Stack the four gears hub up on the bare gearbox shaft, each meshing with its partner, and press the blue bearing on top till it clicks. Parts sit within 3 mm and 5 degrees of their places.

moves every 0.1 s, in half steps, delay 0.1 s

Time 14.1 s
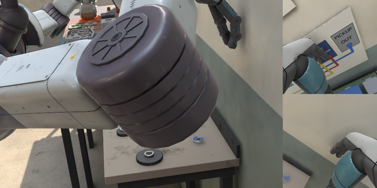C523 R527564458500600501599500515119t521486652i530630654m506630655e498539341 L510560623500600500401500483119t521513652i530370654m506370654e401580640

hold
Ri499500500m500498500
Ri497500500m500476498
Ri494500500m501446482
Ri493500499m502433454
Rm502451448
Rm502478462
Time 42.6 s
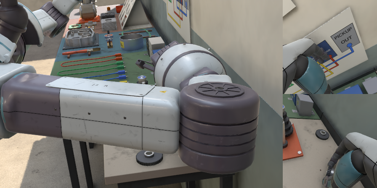C523 R519636516490599508563500578014t521534653i523581655m509555579e522573374 L510560623500600500401500483119t521513652i530370654m506370654e400580640

R493496504474500469500
R492498506474500469500
R492500506474498469500
R494500506474500469500
R494502506477500470500e513460583
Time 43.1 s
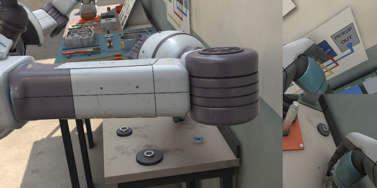C523 R519636516517598486563500578014t521534653i523581655m509556578e527564391 L510560623500600500401500483119t521513652i530370654m506370654e400580640

R492504506475500471500
R493506504474500469500
R494504506474500469500
R493508504474500469500
R493510504474500469500
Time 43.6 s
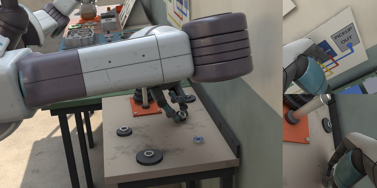C523 R518637517542584466563500578014t521534653i523581655m509556578e529555414 L510560623500600500401500483119t521513652i530370654m506370654e401580640

R494510506474500469500
R494510506475500471500
R495514503477500472500
R497514502480500477500
R497512502486500483500
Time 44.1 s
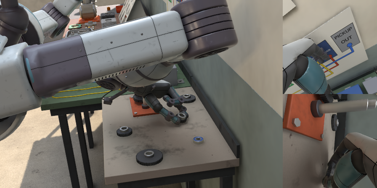C523 R518639517561562451563500578014t521534653i523581655m509556578e527551438 L510560623500600500401500483119t521513652i530370654m506370654e401580640

hold
hold
hold
Rt501509498i501492498
Rt500503499i500497499
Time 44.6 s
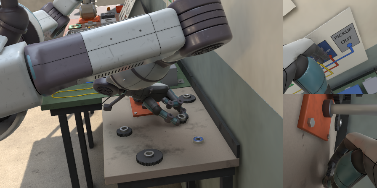C523 R518640517565556448563500578015t522533653i523581655m509556578e525551445 L510560623500600500401500483119t521513652i530370654m506370654e401580640

R500502500t500499500i500501500
hold
Rt500499500i500501500
Ri500501500
Rt500498500i500503500
Rt500494500i499508500m500499504
Rt500491500i499512500m500499507
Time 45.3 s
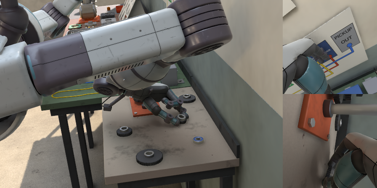C523 R518640517565556448563500578018t521531653i523582655m509556578e525551445 L510560623500600500401500483119t521513652i530370654m506370654e401580640

Rt500494500i499512500m500500507
Ri499506500m500500508
Ri500499500m500500507
Rm500499506
hold
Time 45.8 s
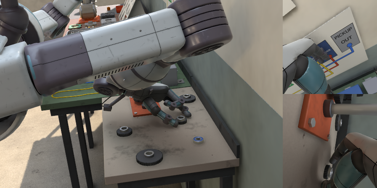C523 R518640517565556448563500578031t521524653i521595655m509555589e525551445 L510560623500600500401500483119t521513652i530370654m506370654e401580640

hold
R501490502506502506500
R503478501514506510500
R503468498520508515500
R502464496524510518500
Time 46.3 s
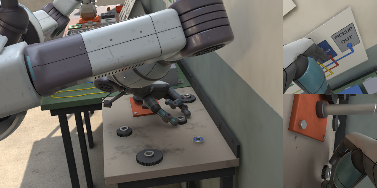C523 R518638517562561450564498577030t521523653i522593655m509554592e526551441 L510560623500600500401500483119t521513652i530370654m506370654e401580640

R503466498523510516500e508508444
R503474498518508512500e506510455
R502486499510504508500
hold
hold
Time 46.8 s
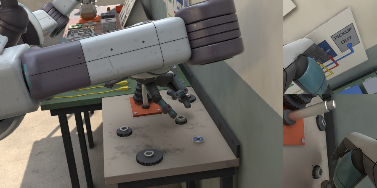C523 R518631517550576457570494571030t521523653i522593655m509554592e528551428 L510560622500600500401500483119t521513652i530370654m506370654e401580640

hold
Rt500499500i500501500
Rt500491501i499511501
Rt500478501i499524501
Rt500469499i500528499
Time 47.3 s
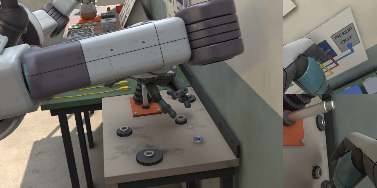C523 R518631517550576457570494571033t521522654i522595655m509554592e528552428 L510560623500600500401500483119t521513652i530370654m506370654e401580640

Ri501525497
Rt500482497
hold
hold
hold
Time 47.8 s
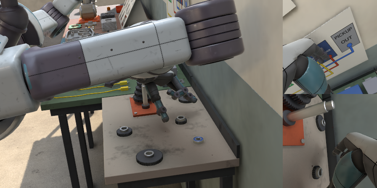C523 R518631517550576457570494571085t521486652i522629653m509554592e528551428 L510560623500600500401500483119t521513652i530370654m506370654e401580640

R500500500501502502500t500506502i499494502
R500500500504504502500t500510502i499490502
R502500499505504504500t500512501i500489501
R503500498508506504500t500512500i500490500
R503500498512508507500t500510500i500491500
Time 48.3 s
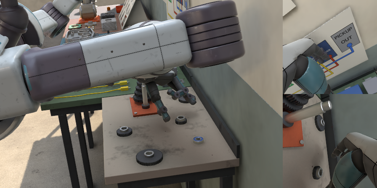C523 R518631517546578459572493569066t521499653i521616655m509554592e529553426 L510560623500600500401500483119t521513652i530370654m506370654e401580640

R503500498516510509500t500510500i500491500
R503502498517512510500t500510500i500490499
R502504496517514510500t500509496i500489492
R503504498519514511500t501510489i502489487e500506476
R505504497521514513500t502510485i503491483e500488468
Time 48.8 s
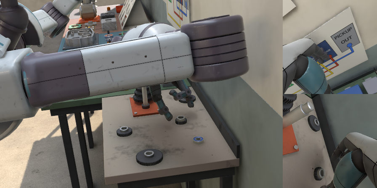C523 R518632516536587465580491560044t521513652i521600650m509554592e529557421 L510560623500600500401500483119t521513652i530370654m506370654e401580640

R506504494521516513500t502507487i502494490
R506506494523516513500t501505489i501497493
R506508494523516513500t501506494i500501501
R506508494523516513500t501507496i500499501m500500499
R504510495521516513500t500500499i500499499m499500501
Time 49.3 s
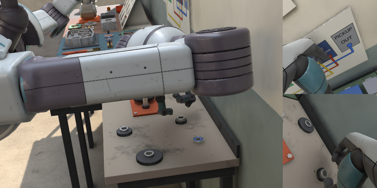C523 R519634516520596482589490544027t524526633i524593638m509554592e529562409 L510560623500600500401500483119t521513652i530370654m506370654e401580640

R504510495521516513500t500497502i500500499
R504510495519514511500t499499502i500499499m500500499
R504508495519512511500t500503500i500496499m500499496
R502508496518512509500t501506498i501494498
R502508496516512509500t501506497i501494497m500500496
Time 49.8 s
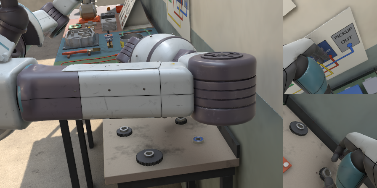C523 R520636515509600496594493532025t524527634i525590636m508554590e529569401 L510560623500600500401500483119t521513652i530370654m506370654e401580640

R503506498513510508500t500498499i500502500m500501503
R503506498511508505500
R501506497508504504500
R499504498505502504500
hold
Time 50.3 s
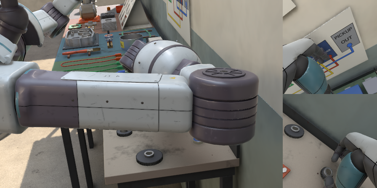C523 R520638515503600505597496525026t524526633i525590635m508554592e528574396 L510560623500600500401500483119t521513652i530370654m506370654e401580640

R500500500
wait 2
R500514500i500499500
R498528501t500503500i500497499m500500499
R498532501t500501500i500499500m500500501
R500522500t500504500i500496500
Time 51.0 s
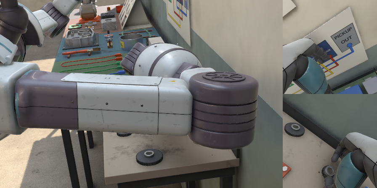C523 R520641515502600506597496525025t524526633i525589635m508555592e527577395 L510560623500600500401500483119t521513652i530370654m506370654e401580640

R500512500t500504500i500496500m500500501
R500506500i501495500
Rt500503500i501495500
Ri500496501
Rt500502501i500495501
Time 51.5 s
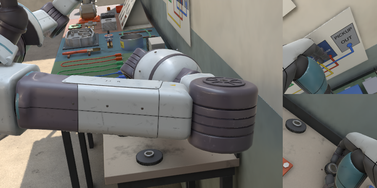C523 R520644515502600506597496525018t524531633i526583635m508555593e527579395 L510560623500600500401500483119t521513652i530370654m506370654e401580640

Rt500499501i500499500
Rt501504499i501496498m500500497
Rt501508497i502492496m500499496
Rt501510496i502490495
Rt500509497m500500496
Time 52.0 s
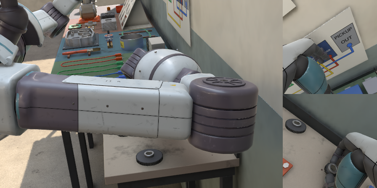C523 R520644515502600506597496525014t525533632i526581635m508554591e527579395 L510560623500600500401500483119t521513652i530370654m506370654e401580640

Rt500510497i501488496m500500496
R500498500m500500496
R500494500m500500496
R500490500
R500488500m501500496
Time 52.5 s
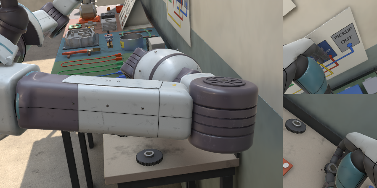C523 R520644515502600506597496525013t524534633i526580636m508554585e527578395 L510560623500600500401500483119t521513652i530370654m506370654e401580640

R500492500
R500496500m500500497
Re501492502
Ri502488494m500501498
hold
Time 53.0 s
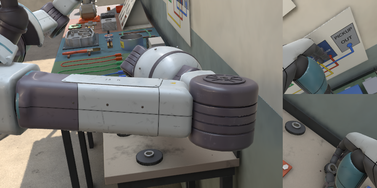C523 R520642515503600506597496525013t524534633i526580636m509554580e527577395 L510560623500600500401500483119t521513652i530370654m506370654e401580640

R500498500
R500488500
R498476501
R494458506
R489444512500502500500
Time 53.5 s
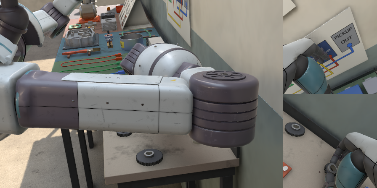C523 R520640515503600506597496525013t524534633i526580636m509555579e528575395 L510560623500600500401500483119t521513652i530370654m506370654e401580640

R476428526
R464422539499502498500
R449428554499502498500
R438440566500504500500
R433456572e500446611
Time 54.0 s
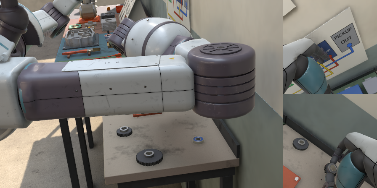C523 R510620525503600506597495523013t524534633i526580636m509555579e530564413 L510560623500600500401500483119t521513652i530370654m506370654e401580640

R434472574498504501500e494432613
R440488565e487438603
R449500554500502500500e483444586
R466506535e486460558
R478506522
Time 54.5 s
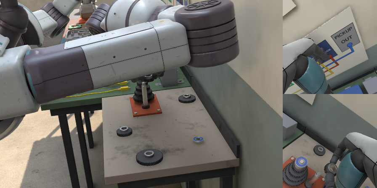C523 R495616541504600506598495520013t524534633i526580636m509555579e527549437 L510560623500600500401500483119t521513652i530370654m506370654e401580640

R490504509
hold
hold
hold
R498502501
hold
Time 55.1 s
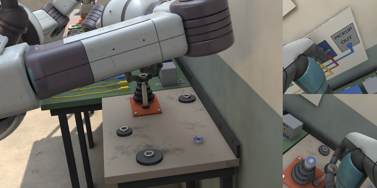C523 R493617543503600506598496520013t524534633i526580636m509555579e526549439 L510560623500600500401500483119t521513652i530370654m506370654e401580640

R499506503
R501510502
R500516500
R500518500
R500524500
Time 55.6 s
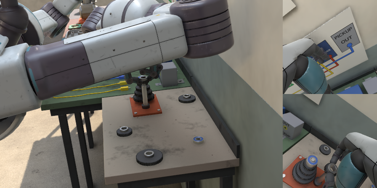C523 R493619544503600506598496520013t524534633i526580636m509555579e526551440 L510560623500600500401500483119t521513652i530370654m506370654e401580640

R500530500
R500538500
R502544499
R502546499
R500546500
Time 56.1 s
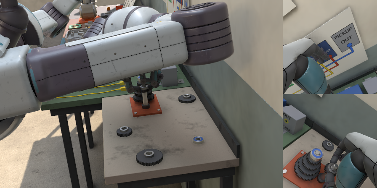C523 R492629544503600506598496520013t525534633i526580635m509555579e527557441 L510560623500600500401500483119t521513652i530370654m506370654e401580640

R500542500
R500536500
R500528500
R500520500
R501510502
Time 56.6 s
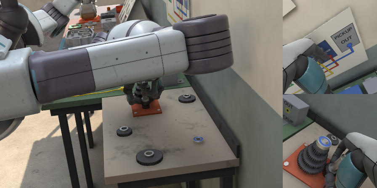C523 R492638544503600506598496520013t525534633i526580635m509555579e527561442 L510560623500600500401500483119t521513652i530370654m506370654e401580640

hold
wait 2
Rt500505498i501494498
Rt501500500i500499500
Rt500499500i500501500
hold
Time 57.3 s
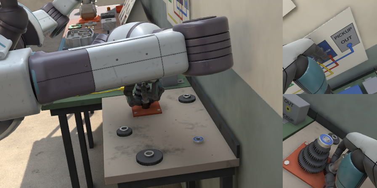C523 R492639544503600506598496520014t525534633i526581636m509555579e527562442 L510560623500600500401500483119t521513652i530370654m506370654e401580640

Rt499499500i500501500
Rt500498500i500501500
R500500500t499495500i499505499m500500501
R500496500t499492501i499508499m500497505
R500488500t499494500i499506500m500499510
R500474500t500499500m499500510
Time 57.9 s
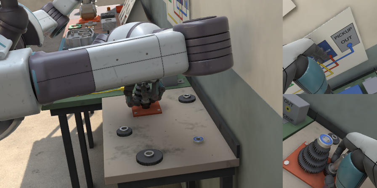C523 R493638544503600506598496520024t524526634i525588635m509553581e527561442 L510560623500600500401500483119t521513652i530370654m506370654e401580640

R500452500t500502499m499501509
R500436500t500501500i500497500m499501508
R500434500t500503500m500501504
R497444495t500502500i500498500m500501501
R492458481t501506499i501496499m500500497
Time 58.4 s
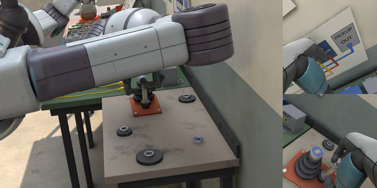C523 R492626544503600506598496520024t524527633i525587635m508554594e527555440 L510560623500600500401500483119t521513652i530370654m506370654e401580640

R483472461500506500500t500499500i500499500m500500499
R472488434499516498500t500501500e495454486
R462502415499524498500e486414493
R457518404499530498500e481408501
R456534402497532499500t500501500e482436512
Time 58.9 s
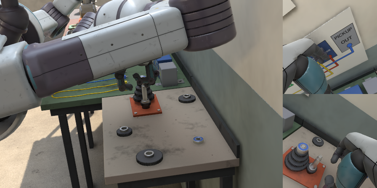C523 R487620531505600506599495510020t524530633i525586635m508554593e526543436 L511560622500600500401500483119t521513652i530370654m506370654e401580640

R458546405497532499500e487464521
R463556416497530499500e488474532
R472558434497526499500e491498537
R481552455497522499500e502520528
R487542473498516501500
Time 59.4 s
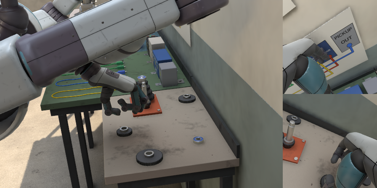C523 R476633507507600505598494482019t524531633i525586635m508554593e522535443 L510560623500600500401500483119t521513652i530370654m506370654e401580640

R493528486498510501500
R497512495
R499504498
hold
hold
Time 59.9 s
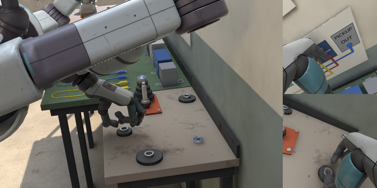C523 R475638505507600504597494476019t524531633i525586635m508554593e523539445 L510560623500600500401500483119t521513652i530370654m506370654e401580640

R501510502i500499500
R499518503t500502499i500497499m500500499
R499518503t500501500i500498500m500500501
R500512500t500501500m501500500
R500508500t500506499i501495498m500500498
